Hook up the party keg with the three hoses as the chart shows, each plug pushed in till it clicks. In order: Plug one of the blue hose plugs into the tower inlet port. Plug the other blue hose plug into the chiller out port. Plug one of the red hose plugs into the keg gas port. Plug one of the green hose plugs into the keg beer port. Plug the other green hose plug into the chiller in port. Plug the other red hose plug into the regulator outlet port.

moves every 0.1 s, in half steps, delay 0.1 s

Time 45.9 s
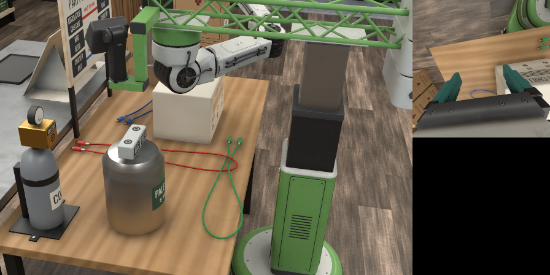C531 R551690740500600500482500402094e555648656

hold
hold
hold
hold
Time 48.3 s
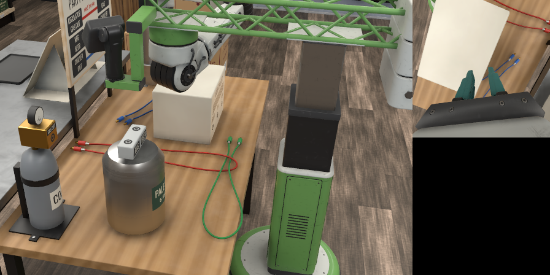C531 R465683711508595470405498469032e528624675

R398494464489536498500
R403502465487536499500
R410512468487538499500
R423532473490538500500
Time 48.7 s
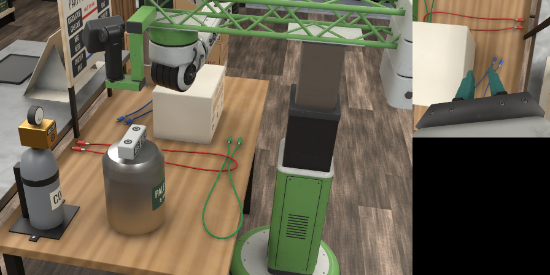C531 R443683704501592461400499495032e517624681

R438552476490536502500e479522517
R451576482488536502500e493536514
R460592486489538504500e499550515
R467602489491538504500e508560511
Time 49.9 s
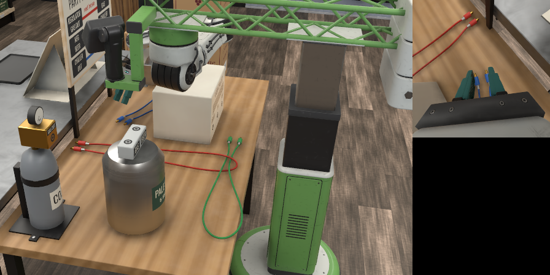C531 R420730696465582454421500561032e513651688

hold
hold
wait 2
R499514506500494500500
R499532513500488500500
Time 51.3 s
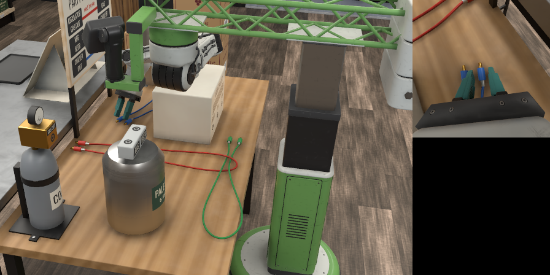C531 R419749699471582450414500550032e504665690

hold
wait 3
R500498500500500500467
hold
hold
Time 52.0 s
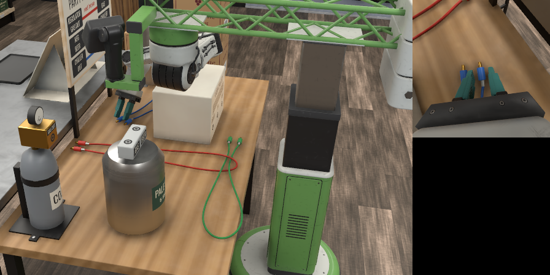C531 R419750699471582450414500551032e504665690

hold
hold
hold
R500498500
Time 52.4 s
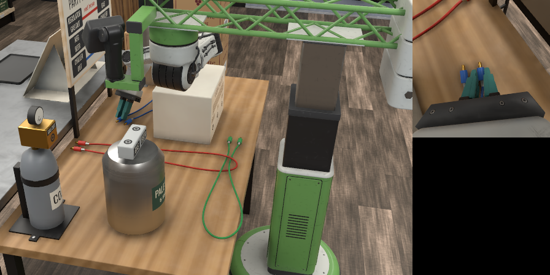C531 R419750699471582450414500551016e504665690

R500486500
R500468500
R500440500
R502414500
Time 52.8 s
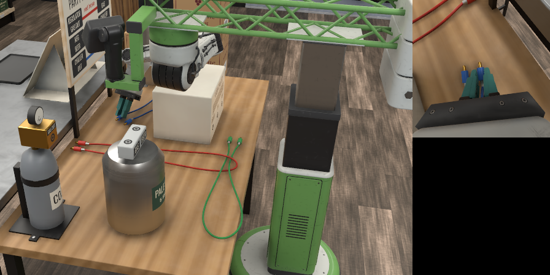C531 R419746699471582451414500551015e505663690

R502398502e514434499
R500394500
R500392498
R500390500
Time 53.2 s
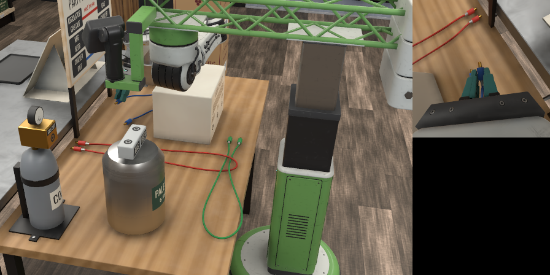C531 R419727700471582451414500551015e508651690

R500390500e505440493
R500392500e502438491
R500392500e502440489
R500392500
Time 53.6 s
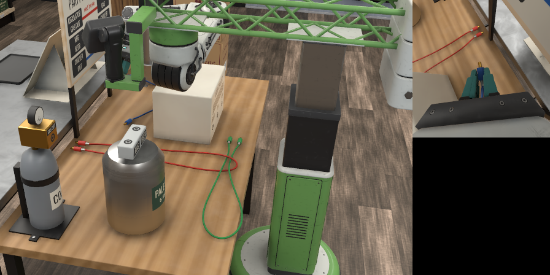C531 R419703699471582451414500551015e510638688

R500392500
R500394500e500464490
R500404500e499480494
R500420498e500496498
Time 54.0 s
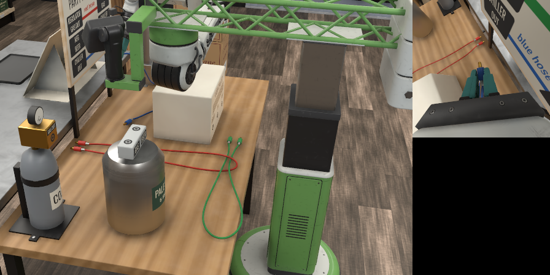C531 R419681700471582451414500551015e510628685

R500444498e496504503
R500466500e498506502
R500484500e498506502
hold
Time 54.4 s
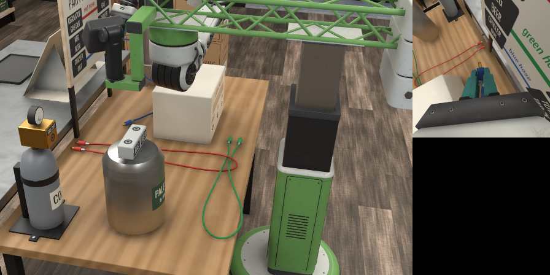C531 R419668699471582451414500551015e510627685

hold
hold
hold
B501502494
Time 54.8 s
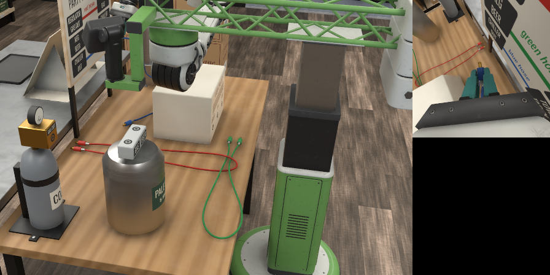C531 R419667699471582450414500551015e510628686

B503508480
R500498500 B505514465
B507519452
B508521443
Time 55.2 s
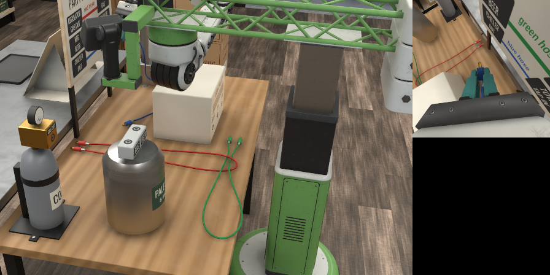C531 R424667705468582452417500556015e514628685

B509522442
B508520449
B505515461
B503509477
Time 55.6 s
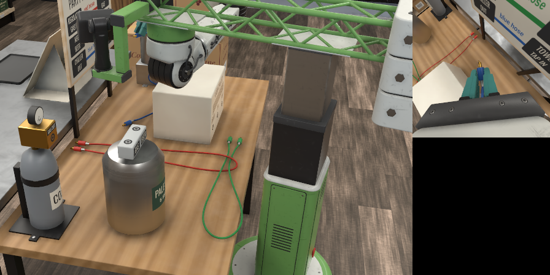C531 R440667717460582458428500569015e526628683

hold
hold
hold
hold
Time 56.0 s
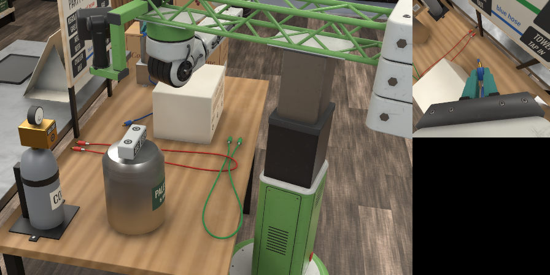C531 R445667720458582460430500572015e528628682

hold
hold
R504508509502504500500 B500500500
R509522523504510501500
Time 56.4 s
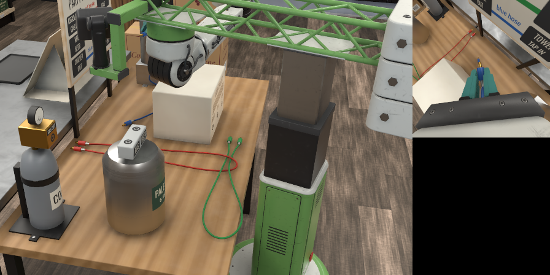C531 R445667720458582460431500572015e528628682

R515540544507518505500
R521556561509524506500
R523566573509528506500
R526570576511532506500e519538494
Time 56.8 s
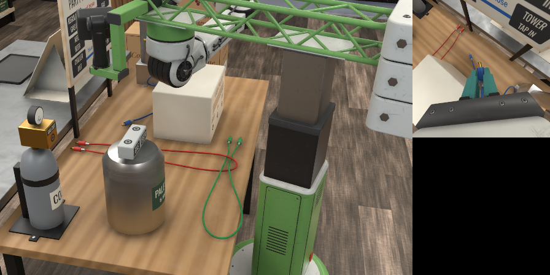C531 R448677730451582471441494581015e531633682

R526572576513532503500e515534495
R526572576513532503500e512536498
R525574579513532505500e510538498
R527574578513532505500
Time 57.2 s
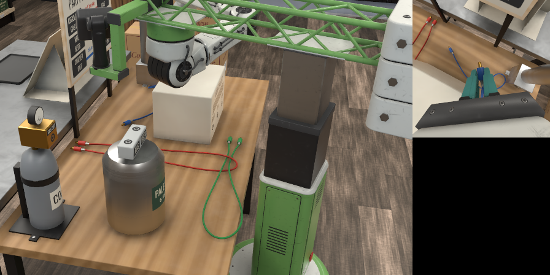C531 R454692747444582489461486591015e534641681

R524574577513532503500
R524572577515532503500
R524572577515532503500
R525572579515532501500e489534508
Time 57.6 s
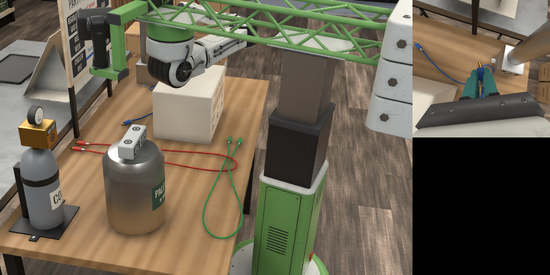C531 R459708763441580510483476596015e534651682

R523574579515532501500e484530512
R522572577515532501500e481538514
R521572571515530501500e480542510
R518570566512526500500e474542512
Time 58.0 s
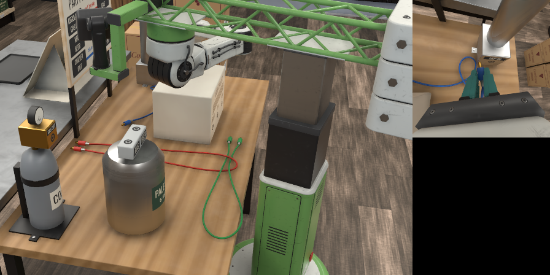C531 R464724779445578530505467594015e531659684

R511564551510520500500e472536514
R505560534506514501500
R500540518504508499500
R498524509502504500500
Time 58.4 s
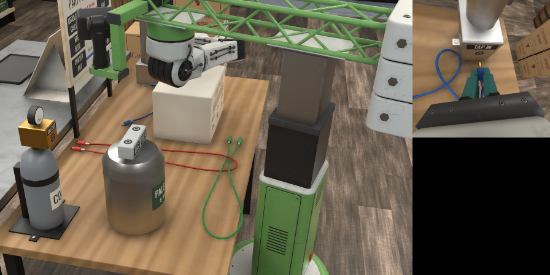C531 R466737789449576541517462591015e526667687

R498510502
hold
hold
hold
hold
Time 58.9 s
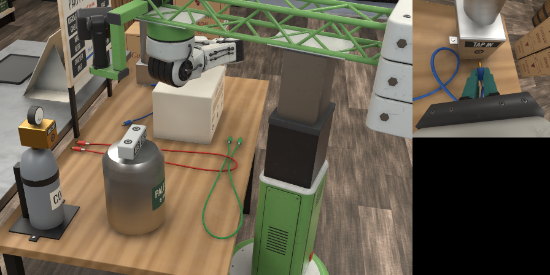C531 R466739789450575542518461590015e524669687

hold
hold
R489498504
R477498507500500498500
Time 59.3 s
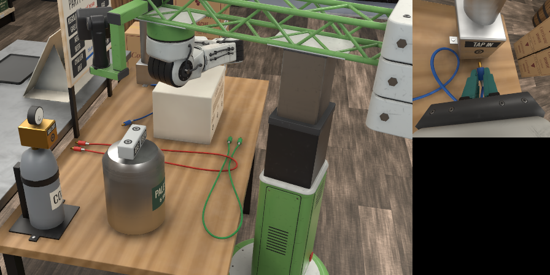C531 R466739789450575542518461590015e524669687

R469498509
R469498509
R475498507500502500500
R480500504
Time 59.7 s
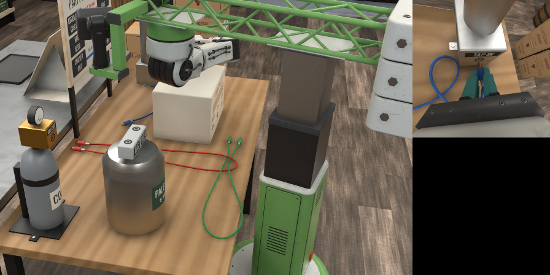C531 R460739791451576542517461590015e520669690

hold
hold
hold
R486500503
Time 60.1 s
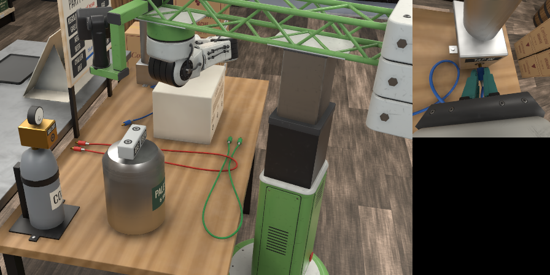C531 R459739791451576542518462590015e519669690

R478500504
R471500506e482496510
R469500507e480496510
R469498507
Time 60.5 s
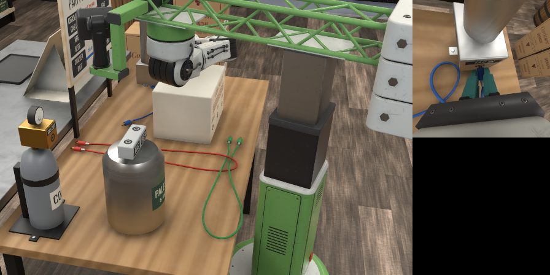C531 R457739791452577542518462591015e518668691

R475498505503498504500
R488498502
R496498501
R500498500
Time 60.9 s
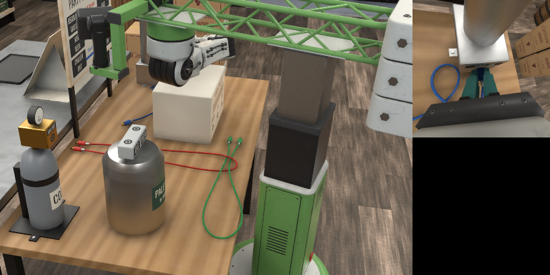C531 R456739792453577542518462591015e517668692

R502498498
R502498498
hold
hold
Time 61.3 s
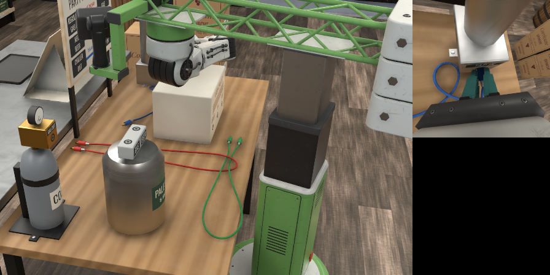C531 R456739792451576543518461590015e518668691

R502498498500500500517
hold
hold
R504498499
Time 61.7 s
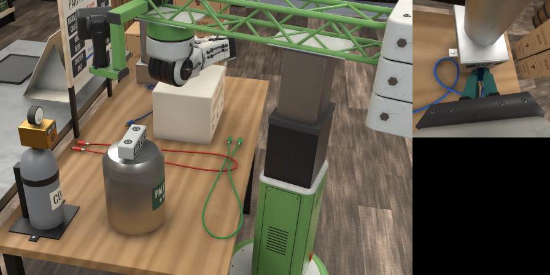C531 R456739792451576543518461590015e518668691

hold
hold
hold
R501494496
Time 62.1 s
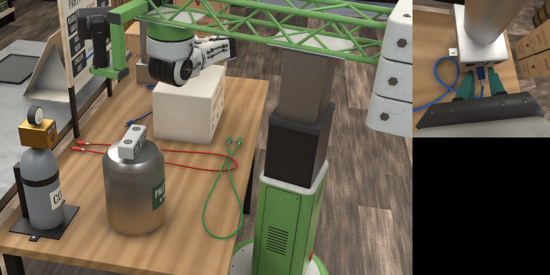C531 R457739792451576543518461590032e518668691

R504484491
R511468485
R519450476e541462481
R524442470e546456478
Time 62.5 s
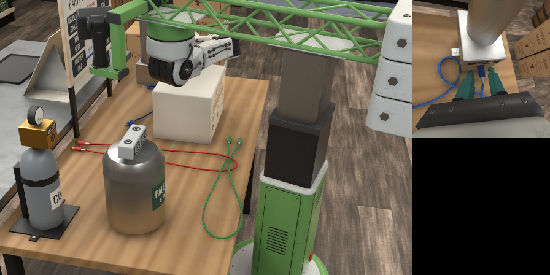C531 R458734789451576543518461590032e521666690

R527444472e544456475
R522458477e533472481
R515470485e520478488
R506488491
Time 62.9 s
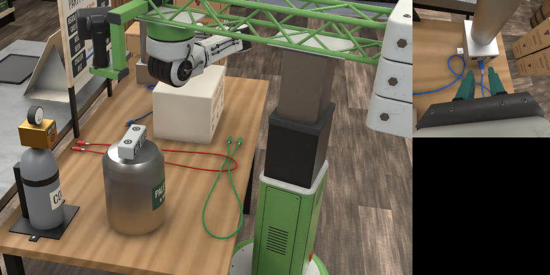C531 R463724784452576543518461590032e530657685

hold
hold
hold
R502496500500498500500
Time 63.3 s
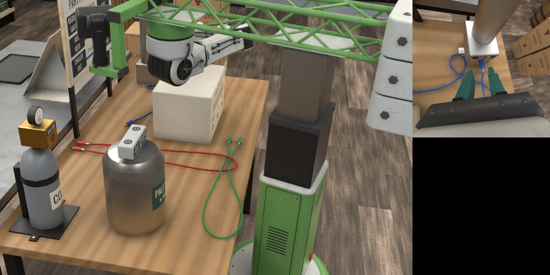C531 R464723783451576543518461590032e531656684

R508486498498496500500
R519472494498494500500
R535448491496490501500
R550428485494486499500
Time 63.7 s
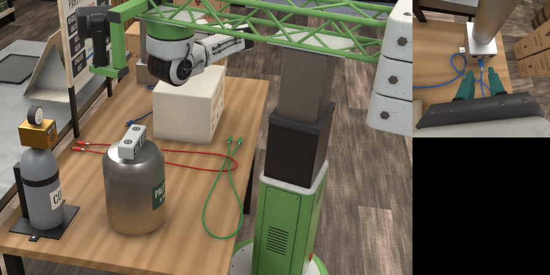C531 R467719782450577540515462591032e532655684

R560412483492484500500
R562408483490482500500
R557410480490480500500
R550416477492480500500
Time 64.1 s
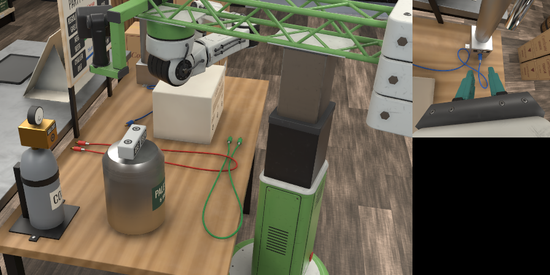C531 R479701779446579529504468594032e537650680

R534428466492480500500
R513442454491482498500e506466491
R483460440491482498500e510468488
R463476428489480498500e514476479
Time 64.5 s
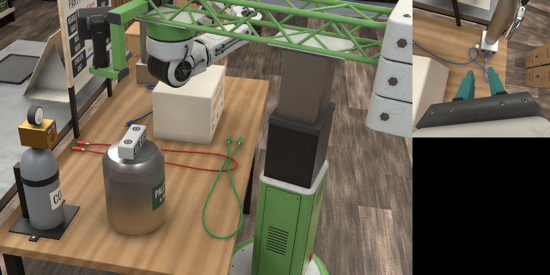C531 R484687771443580518491473596032e538643678

R446484419491480498500e516478480
R435494413491482498500e515482483
R430496410491482498500e511484485
R430496410491480498500e506484491
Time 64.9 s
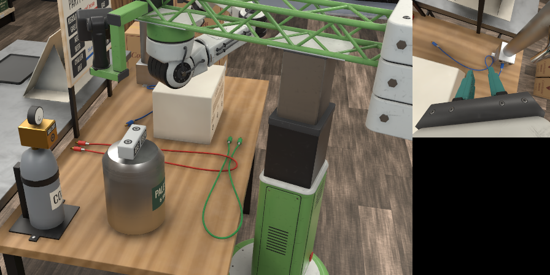C531 R472684754443582505477479595032e542639674

R433496412491480498500e503486493
R433496412491482498500e498484498
R431496412491482498500e494484501
R430496410491480498500e491486506
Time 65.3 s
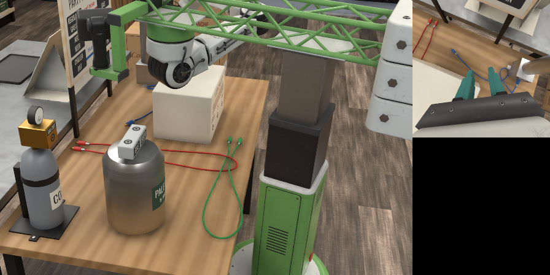C531 R458683735445583492464485592032e542635672

R430496410491480498500e486488511
R433496412489482498500e482488514
R435502415491482498500e479488517
R439512421491482498500
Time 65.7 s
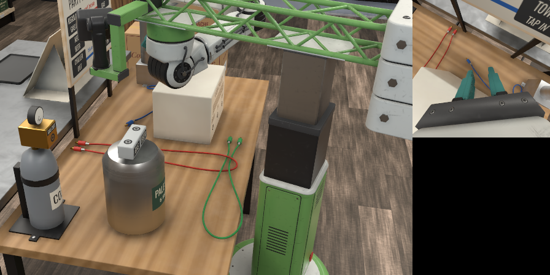C531 R443683716449583479452492587032e540632674

R449530431491480498500
R460550443491480498500
R470572455493482495500
R480590465493482495500e476540530
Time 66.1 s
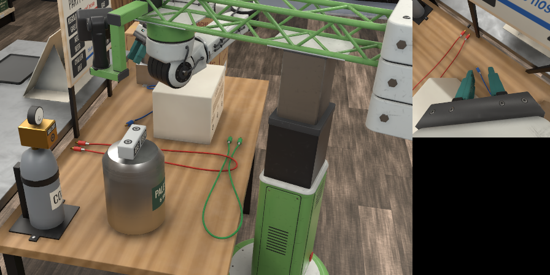C531 R433691702455583468440498580032e535634679

R486602472493482495500e474548530
R489606476493482495500e470556531
R491604477493482495500e467558529
R492600479495482497500
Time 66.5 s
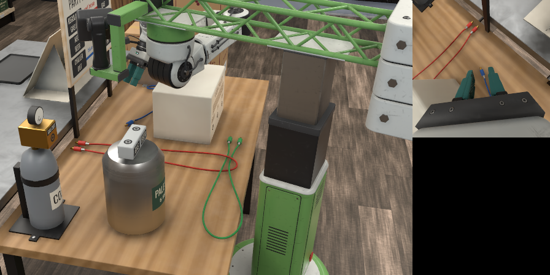C531 R430713697463582457429505571032e529644686

R494586481497484496500
R495568485497488496500
R496546491497492496500
R497528495
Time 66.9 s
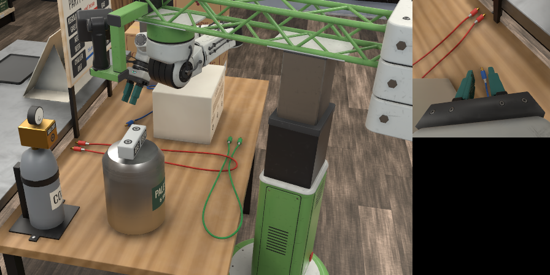C531 R428730693469582451423508563032e523655690

R499512496500498500500
R500504500
hold
hold
hold
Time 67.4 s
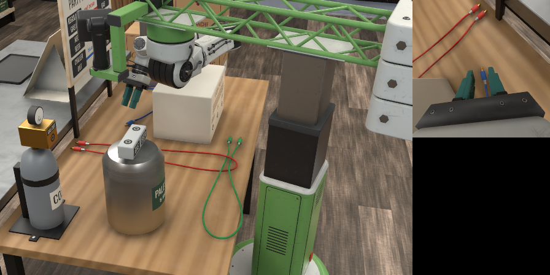C531 R428733692470582450422509561032e521658691

R502510500500498500500
R502526498500494500500
R504548497500490500500
R505562497500490500500e483532506
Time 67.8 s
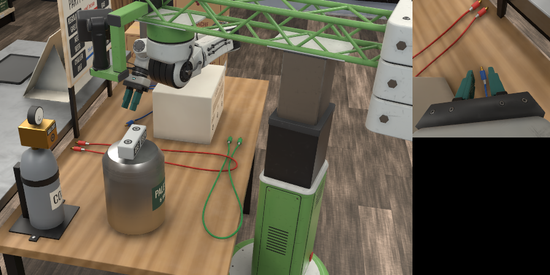C531 R428736692472581449420509559032e521660691

R505558497500492500500
R503546495
R502532498
R502518500
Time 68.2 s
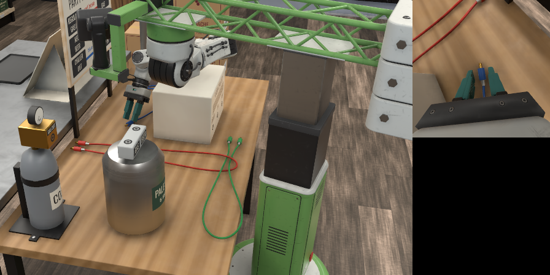C531 R429748692474581448417509555032e518666692

R502508502
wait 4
R500500500500500500468
hold
hold
R500498498
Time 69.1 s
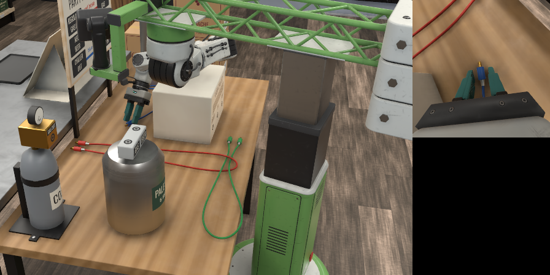C531 R429749692474581448417509555032e518668692

hold
hold
hold
hold
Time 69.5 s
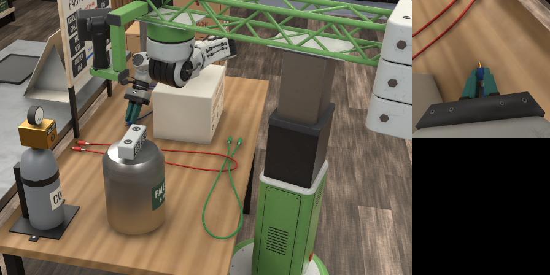C531 R429749692474581448417509555015e518668692

R500492500
R500478502
R502454508
R504428520500502500500
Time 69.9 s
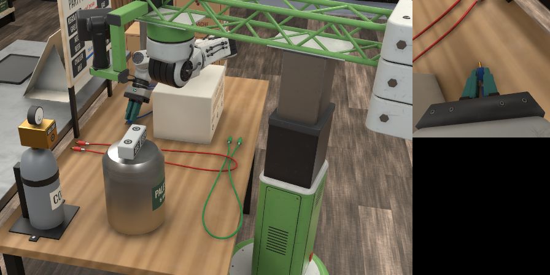C531 R429746692474581448417509555015e518667692

R507414535500504500500e510448500
R511412555500506500500e506448501
R514416567500510500500
R516418574500510500500
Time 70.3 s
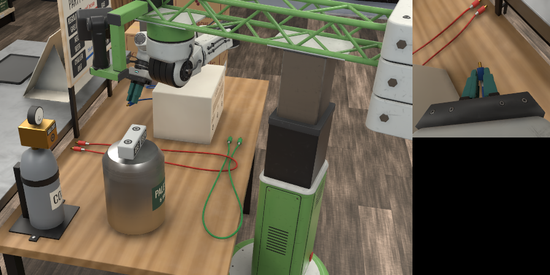C531 R431729701472582450419509559015e520657692

R516418576500510502500
R516420576500510502500
R516420576500510500500e485458505
R514418579500510500500
